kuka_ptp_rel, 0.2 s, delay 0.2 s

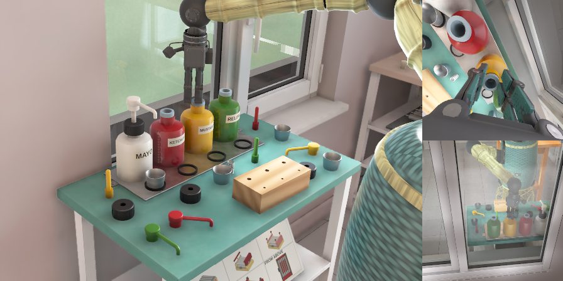R joints 123 17 53 76 -53 -76 -13, 869 -39 172, 1 0 -100, 84 -55 1, 31. Torso joints 453. Camera -298 719 751, 72 -51 -46, -56 -83 5

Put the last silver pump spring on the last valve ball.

PTP_REL {A1 0.27, A2 -0.06, A3 -0.03, A4 -0.02, A5 0.24, A6 -0.17, A7 0.45}
GRIP(31.0)
